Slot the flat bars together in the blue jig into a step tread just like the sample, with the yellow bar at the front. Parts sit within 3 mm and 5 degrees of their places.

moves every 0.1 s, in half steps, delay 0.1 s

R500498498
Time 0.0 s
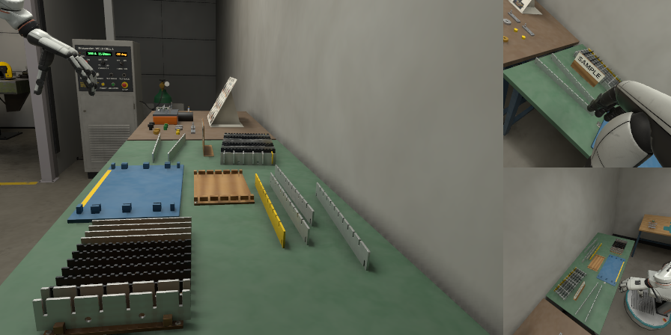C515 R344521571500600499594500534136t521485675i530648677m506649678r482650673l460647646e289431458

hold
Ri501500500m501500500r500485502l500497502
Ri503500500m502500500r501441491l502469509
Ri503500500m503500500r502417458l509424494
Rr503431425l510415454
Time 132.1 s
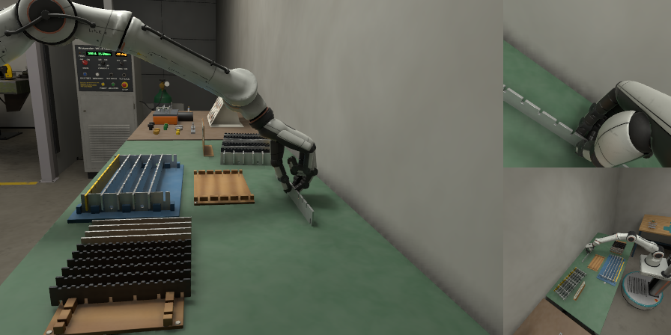C515 R530574488505600501599494515000t522556677i534577678m509578677r486557593l470556583e402476444

Ri498490496r500500496l501501496
Rm499492497r500500496l501501497
Rr500501496l501501497
R498492498r500501496l500501497
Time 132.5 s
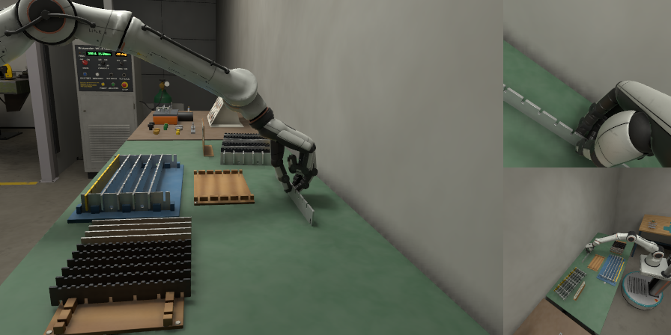C515 R529574488505600501599494515000t522557677i534577678m509577678r486557587l470557578e402476444

R498478498
R490464500r500501496l500501497
R472452503
R444454506r500501497l500501497
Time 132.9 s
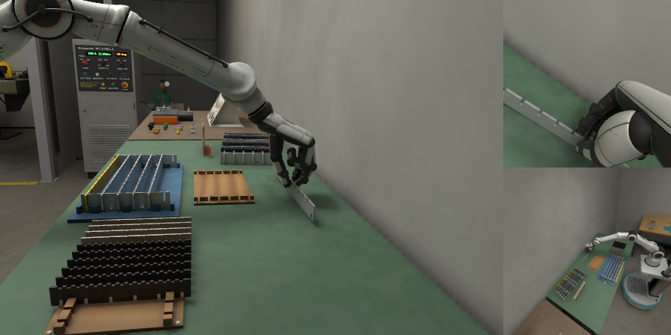C515 R528569488506600501599494515000t521557677i534576678m509577678r486558583l470558575e401474443

R416462509m500492496r499502498
R398474510500500500500
R392480511
R390484509500500502500r500501499
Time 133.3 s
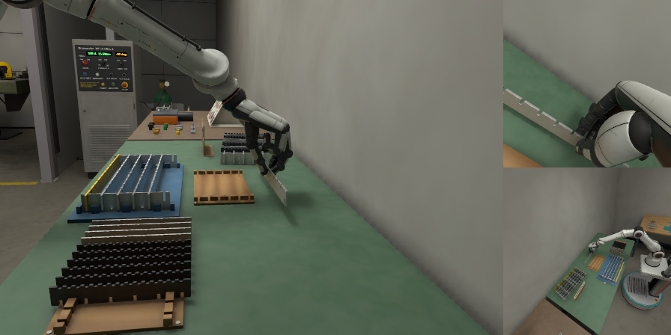C515 R510562491507600501599493515000t522557677i534576678m509577678r486560580l469559573e389459442

R390486511
R388486512
R388484512
R390486509
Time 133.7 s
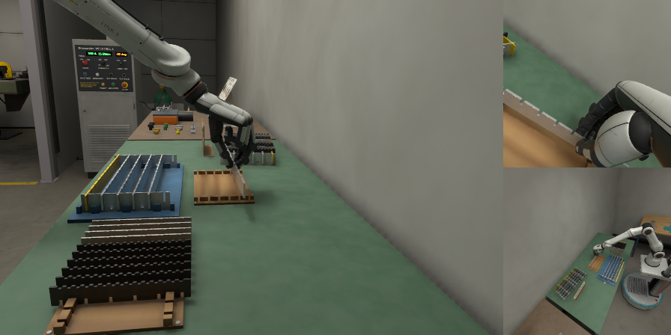C515 R487559493508600502599492515000t522557677i534576678m509577678r486561580l469559572e373446440

R390488511
R390488511
R392488511500500502500
R402492509
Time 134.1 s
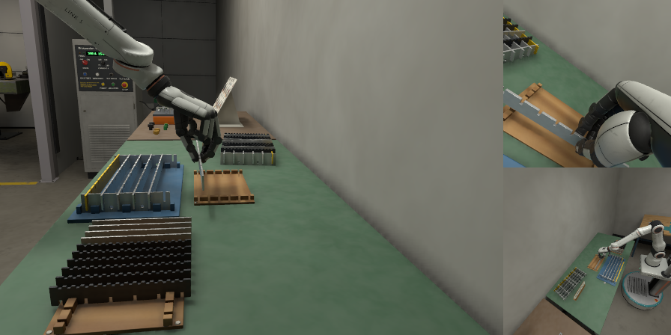C515 R464556496508600502599492515000t522557677i534576678m509577678r486561580l469559572e358438436

R418498506
R440504505
R464510502
R484510501
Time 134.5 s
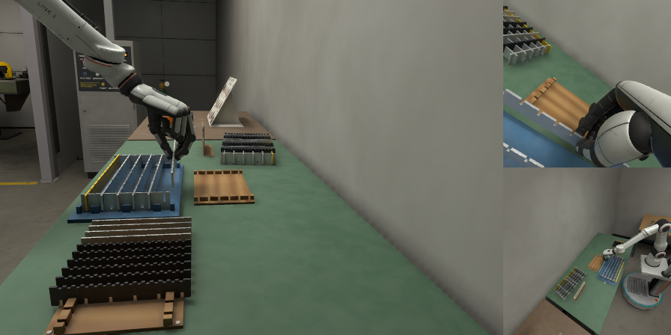C515 R448556498508600502599492515000t522557677i534576678m509577678r486561580l469559572e347434432

hold
R498500498
hold
hold
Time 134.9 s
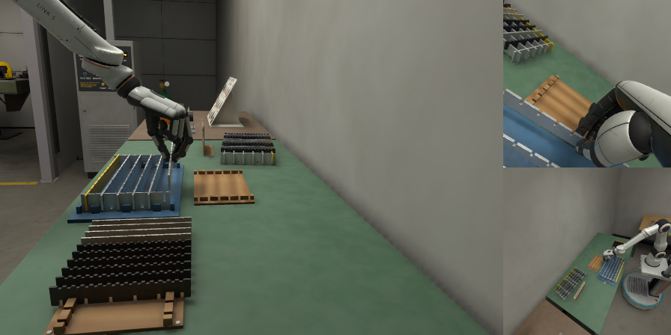C515 R447557498507600502599493515000t522557677i534576678m509577678r486561580l469559572e347434432

R500498498498502502500
R499502496497504505500
R498504498497504505500
R498508498
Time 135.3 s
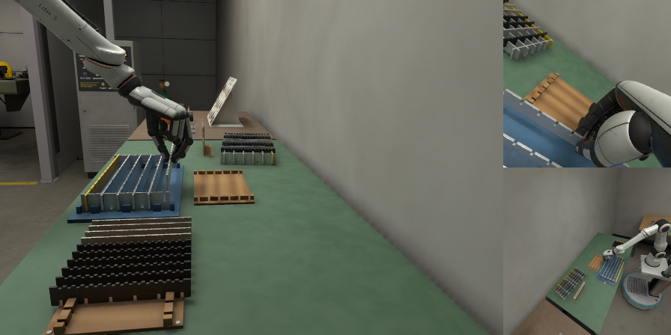C515 R447558498505600500599495513000t522557677i534576678m509577678r486561580l469559572e348434433

R498508498
R498510498
R498506498
R493502497
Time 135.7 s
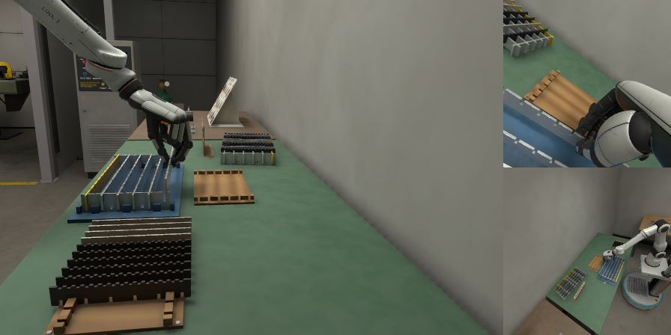C515 R447560498504600500599496513000t522557677i534576678m509577678r486561580l469559572e349435434

R491500495
R491500495
R491502497
R491502497
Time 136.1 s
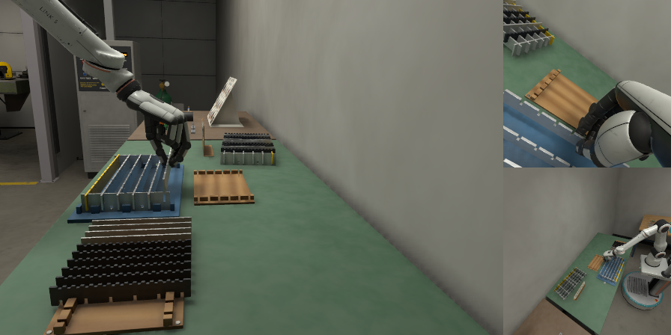C515 R445560498504600500599496513000t522557677i534576678m509577678r486561580l469559572e349434434

R493500497
R495502497
R500504498
R504504497
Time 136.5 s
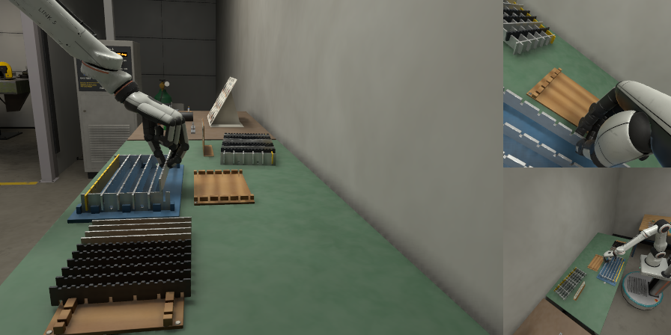C515 R444561497504600500599496513000t522557677i534576678m509577677r486561580l469559572e348434434

R506500499
R508500499
hold
R500502498
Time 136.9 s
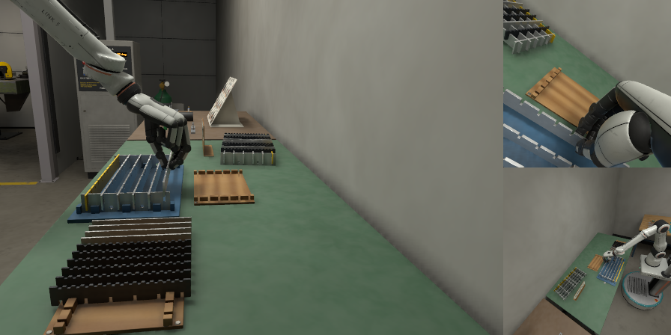C515 R446562498504600500599496513000t522557677i534576678m509577678r486561580l469559572e350435435

R496502499
hold
hold
hold
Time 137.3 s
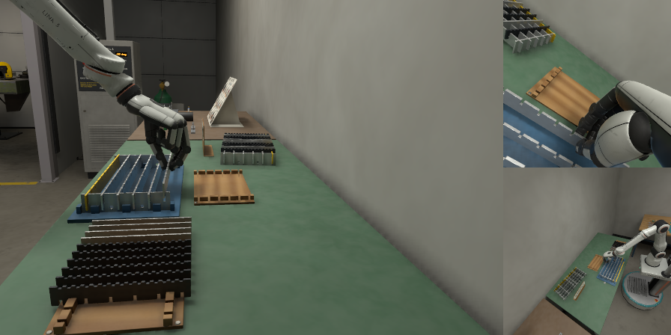C515 R445563498504600500599496513000t522557677i534576678m509577678r486561580l469559572e350435435

R498498498500500498500
R498502498
R498506498502500498500
R498508498
